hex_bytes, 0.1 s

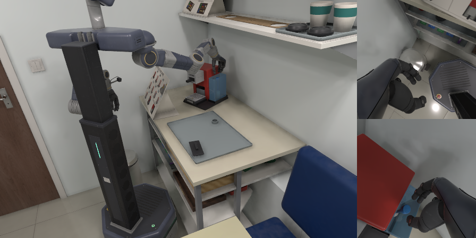R 220 597 1733, -6 100 -5, 75 8 66, 35, tips 15 21 125, 24 72 126, 6 72 125, -10 41 65, -22 39 59. L -504 730 1543, 3 81 -59, -13 -58 -80, 34, tips 15 -22 124, 24 -71 125, 7 -71 125, -10 -40 66, -22 -39 59. Base. Camera 827, -4 48 88, 100 9 0

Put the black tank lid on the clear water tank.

79A75A7FC82080183EA1880080080080080080080080080080080080080080080089D8428148617918A7A5E800800800800800800800800800800800800800800800800800800
